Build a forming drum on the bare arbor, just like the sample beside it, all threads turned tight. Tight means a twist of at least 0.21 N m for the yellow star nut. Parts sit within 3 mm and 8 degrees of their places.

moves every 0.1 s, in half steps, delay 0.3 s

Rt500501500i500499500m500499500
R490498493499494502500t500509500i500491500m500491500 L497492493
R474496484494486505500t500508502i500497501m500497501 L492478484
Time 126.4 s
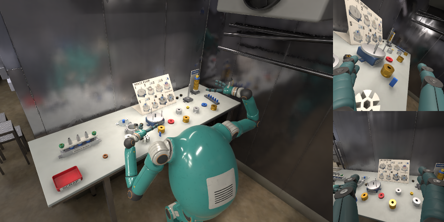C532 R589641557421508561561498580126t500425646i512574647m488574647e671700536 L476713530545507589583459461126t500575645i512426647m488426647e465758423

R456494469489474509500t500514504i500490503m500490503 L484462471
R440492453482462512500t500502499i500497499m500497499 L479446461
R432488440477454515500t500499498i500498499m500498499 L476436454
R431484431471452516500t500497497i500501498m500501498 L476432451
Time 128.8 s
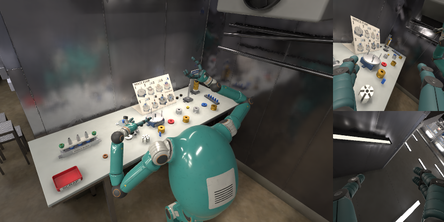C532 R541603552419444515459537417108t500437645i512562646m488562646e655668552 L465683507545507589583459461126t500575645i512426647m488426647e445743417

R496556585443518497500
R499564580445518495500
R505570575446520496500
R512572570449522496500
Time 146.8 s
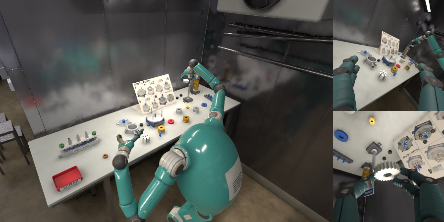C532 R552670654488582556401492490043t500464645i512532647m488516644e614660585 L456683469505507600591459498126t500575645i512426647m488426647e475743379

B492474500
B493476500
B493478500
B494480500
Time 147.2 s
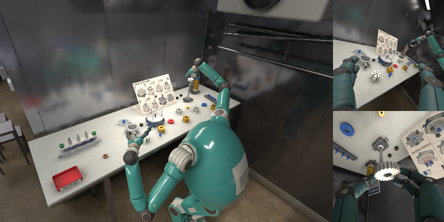C532 R564670662488582556401492490043t500464645i512532647m488516644e627660594 L468683477505507600591459498126t500575645i512426647m488426647e488743388

B495483500
B495485500
B496486500
B496488500
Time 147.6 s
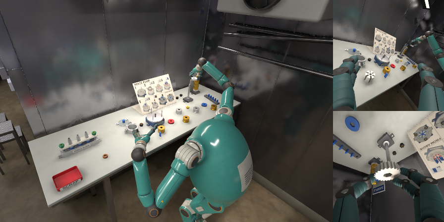C532 R573670667488582556401492490043t500464645i512532647m488516644e635660599 L477683483505507600591459498126t500575645i512426647m488426647e496743393

B497491500
B498494500
B499496500
hold
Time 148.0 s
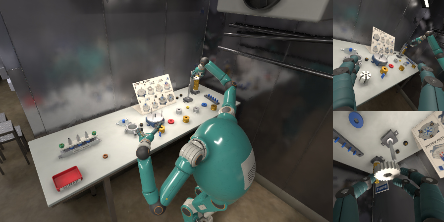C532 R578670670488582556401492490043t500464645i512532647m488516644e640660602 L482683486505507600591459498126t500575645i512426647m488426647e501743396

hold
hold
R490510510
R483524524
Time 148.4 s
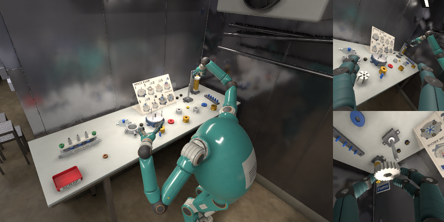C532 R579670671488582556401492490043t500464645i512532647m488516644e641660602 L483683487505507600591459498126t500575645i512426647m488426647e502743396

R473536537
R466542544
R463544545
R467542543502502501500
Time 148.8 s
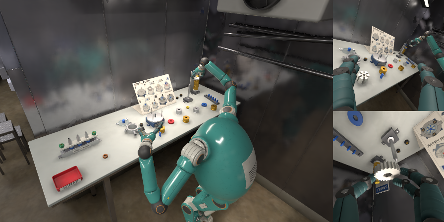C532 R577672673488582556401492490043t500464645i512532647m488516644e639661603 L483683486505507600591459498126t500575645i512426647m488426647e502743396

R473536537
R479530529
R484522518
R490516510
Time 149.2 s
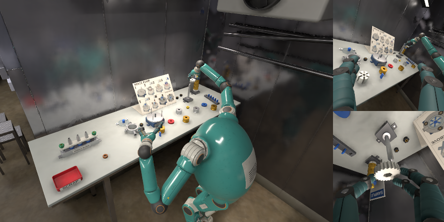C532 R569681683488582556401492491043t500464645i512532647m488516644e630665606 L483683487505507600591459498126t500575645i512426647m488426647e502743396

R497508505
hold
R500500500
hold
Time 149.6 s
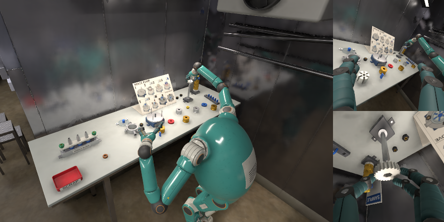C532 R566687688488581557401491491043t500464645i512532647m488516644e625667607 L483683487505507600591459498126t500575645i512426647m488426647e502743396

hold
R498508499500500503500
R498516499499500504500
R500522500
R498522499
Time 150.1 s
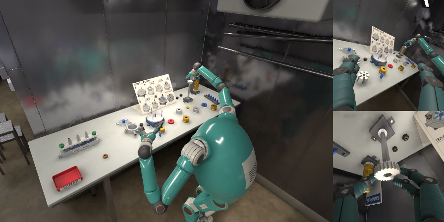C532 R566687688488581557401491491043t500464645i512532647m488516644e625667607 L483683487505507600591459498126t500575645i512426647m488426647e502743396

R498526499
R500528500
R500538500
R500550500
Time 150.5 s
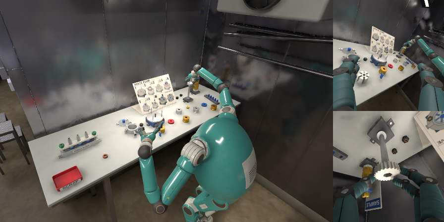C532 R565692687486581557401489491043t500464645i512532647m488516644e627669607 L483683487505507600591459498126t500575645i512426647m488426647e502743396

R500564500
R499572502
R499576502e517518497
R499576502
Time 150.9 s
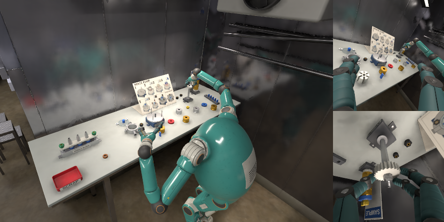C532 R565704687486581556401489491043t500464645i512531647m488516644e630673607 L483683487505507600591459498126t500575645i512426647m488426647e502743396

R499570502
R499562502
R499550502
R499538502
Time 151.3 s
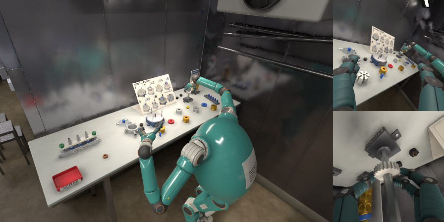C532 R565720687486581556401489492043t500464645i512531647m488516644e632678607 L483683486505507600591459498126t500575645i512426647m488426647e501743396

R499526502
R499520502
R499512502
hold
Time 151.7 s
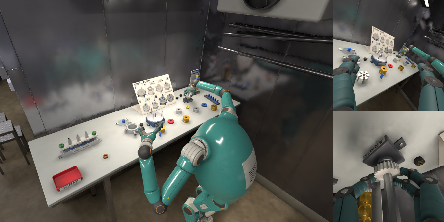C532 R566729687486582556401489492043t500464645i512531647m488516644e633681607 L483683486505507600591459498126t500575645i512426647m488426647e501743396

hold
R498500499t500509499i500486497
R499498494t500503500i500495499
R500494490t500499500i500501500m500501500
R499490484501498498500t500498500i500502500m500502500
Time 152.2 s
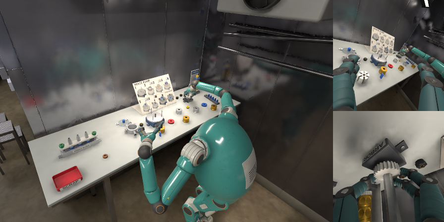C532 R566730687486582556401489492043t500464645i512531647m488516644e633681607 L483683486505507600591459498126t500575645i512426647m488426647e501743396

R500478473501496496500t500497499i500504500m500504500
R502464460499494494500t500497500i500505500m500505500
R501452447497492493500t500489500i500512500m500523502
R495448435497490490500t500482500i500518500m500531503
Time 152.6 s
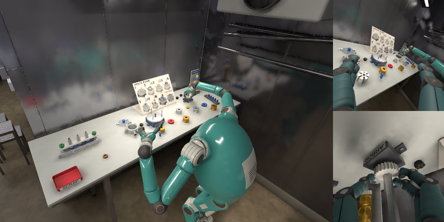C532 R566728684486581557401491490048t500461645i512533647m488518644e635680607 L483683487505507600591459498126t500575645i512426647m488426647e501743396

R481448423499492492500t500481500i500521500m500533502
R469454416500494497500t500488500m500522501
R458458411498494499500t500496500
R452464409498494499500m500505500e479490505
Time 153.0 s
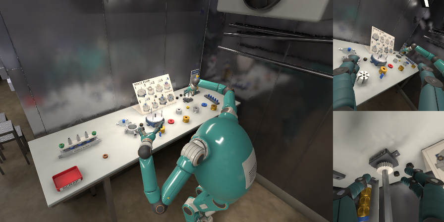C532 R564717670487583555401496484086t500445646i512550647m488546647e640674605 L483683487505507600591459498126t500575645i512426647m488426647e501743396

R447464409498494499500e471490506
R446464410498494499500
R448464411500494500500
R449470410498494499500
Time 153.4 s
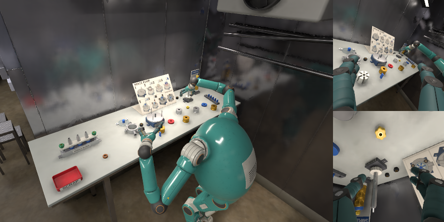C532 R554708650486583554402497479100t500441646i512558647m488557647e636671606 L483683487505507600591459498126t500575645i512426647m488426647e501743396

R447468409498494499500
R446472407498494499500
R447480406500494500500e428484501
R445484405500494500500e430464495
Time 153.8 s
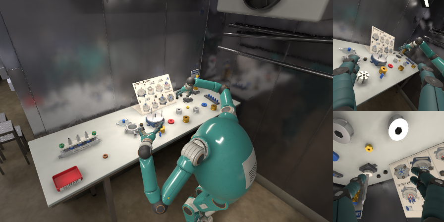C532 R545702633484583554403497475100t500441646i512558647m488558647e629671607 L483683487505507600591459498126t500575645i512426647m488426647e502743396

R445490405500494500500e429456489
R444494403498494499500e430450485
R445502405498494499500e427448478
R445506402498494499500e425446471
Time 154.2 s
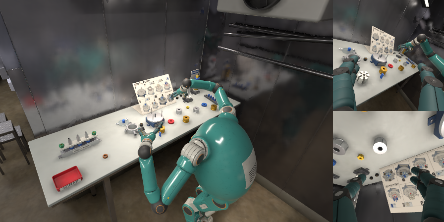C532 R533697612482583553404498471100t500441646i512558647m488558647e614668608 L483683487505507600591459498126t500575645i512426647m488426647e501743396

R445510402498494499500e423454467
R444516403500494500500e419460462
R445520405500492500500e417476458
R445518405e416488455
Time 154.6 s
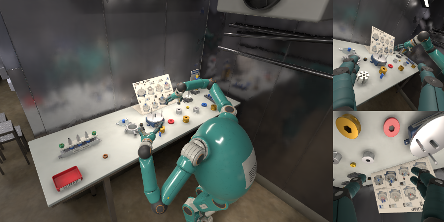C532 R520698588481583553406499467100t500441646i512558647m488558647e593654601 L483683487505507600591459498126t500575645i512426647m488426647e502743396

R447526409498494499500e421484449
R451530414498492499500e429486447
R459538427e440506457
R469550446500494500500e449524468
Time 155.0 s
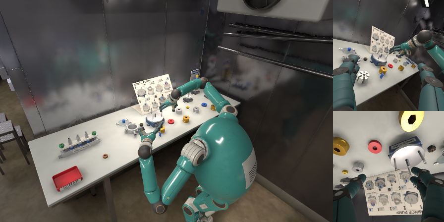C532 R508703567479583552407500462100t500441646i512558647m488558647e575650590 L483683487505507600591459498126t500575645i512426647m488426647e502743396

R478556462e460528477
R484564471500496500500e470532486
R488560482500496500500
R493556490498496499500
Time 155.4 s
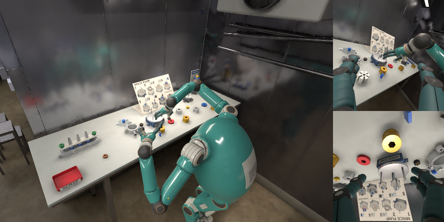C532 R502711555477583551409500459100t500441646i512558647m488558647e565651583 L483683487505507600591459498126t500575645i512426647m488426647e502743396

R496544495
R498526496500498500500
R500512497
hold
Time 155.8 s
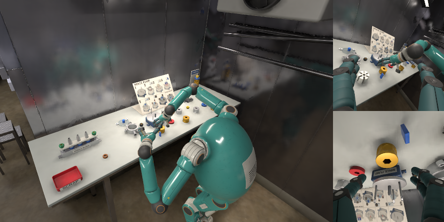C532 R500725552476583550410501457100t500441646i512558647m488558647e559660581 L483683487505507600591459498126t500575645i512426647m488426647e502743396

R500500500
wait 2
R503516500t500510500i500493500m500493500
R506532499t500514500i500489500m500490500
R507538497498498499500i500489500m500490500
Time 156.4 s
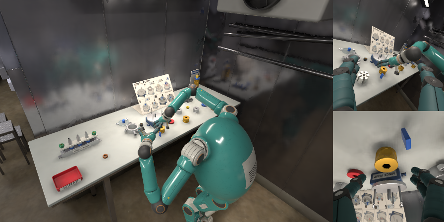C532 R500726551476583550410501456100t500441646i512558647m488558647e559661580 L483683487505507600591459498126t500575645i512426647m488426647e502743396

R505536496i500489500m500489500
R504528498i500489500m500489500
R503520500t500503500i500489500m500489500
R500510500t500505500i500488500m500488500
